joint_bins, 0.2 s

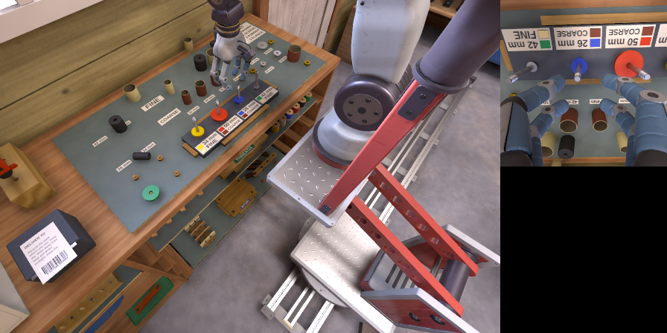R joints -7 14 133 0 33 -82, 661 49 944, 0 0 -100, 1 100 0, 43, tips 18 -30 147, 18 30 146, -18 29 147, -18 -28 146. Torso joints 408. Base. Camera 228 465 1444, 32 -38 -87, -75 -66 1

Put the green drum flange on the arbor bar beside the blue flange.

112 117 122 128 144 144 87 128 128 128 128 128 128 128 128 128 128 128 128 128 128 128 128
